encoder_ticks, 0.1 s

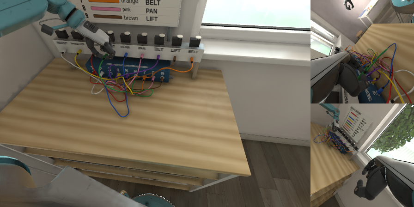R joints 80 96 -44 126 116 -55 -6, 433 -303 255, 16 23 -96, 76 59 27, 10, tips 17 29 106, 18 65 107, 6 44 74. L joints 109 69 -92 79 124 -76 -72, 538 389 137, 9 2 -100, -22 98 0, 1, tips 18 -35 106, 19 -56 108, 6 -45 62. Torso joints 203. Base. Camera 183 29 448, 56 23 -79, 38 -92 0
2963,3143,1542,3481,3364,1422,1983,10,17,29,106,18,65,107,6,44,74,3283,2831,1007,2946,3463,1182,1229,1,18,-35,106,19,-56,108,6,-45,62,203,0,0,2048

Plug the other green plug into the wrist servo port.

2963,3143,1542,3481,3364,1421,1984,11,17,29,106,18,65,107,6,44,73,3257,2791,1009,2856,3461,1188,1198,0,19,-43,102,20,-48,103,6,-45,63,203,0,0,2048
